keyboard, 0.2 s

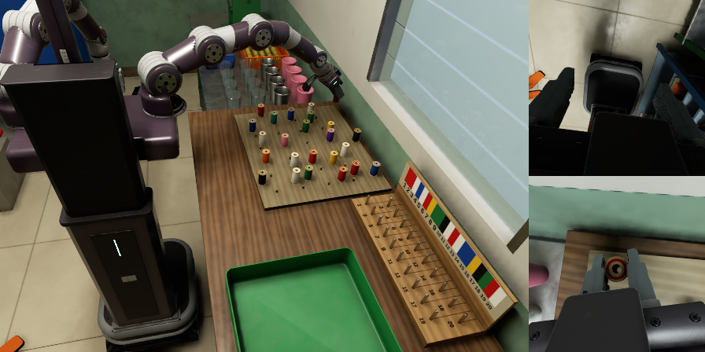R 327 748 1297, 54 79 29, 48 0 -88, 25. L -604 807 1357, 0 100 0, 98 0 21, 94. Base. Camera 862, 3 68 73, 100 -5 0

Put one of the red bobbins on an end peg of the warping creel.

R> d1 r16 s35 e2 x4
